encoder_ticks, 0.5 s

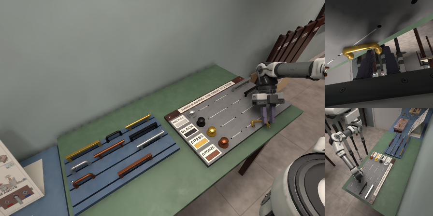R joints 84 110 -129 81 -50 101 12, 463 -390 43, -58 37 -72, -54 -84 0, 22. Torso joints 618. Base. Camera 310 203 613, 63 -32 -71, -53 -85 -8
3002,3295,584,2965,1475,3196,2181,22,618,0,0,2048

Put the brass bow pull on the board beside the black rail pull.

3006,3293,582,2974,1472,3187,2185,22,618,0,0,2048
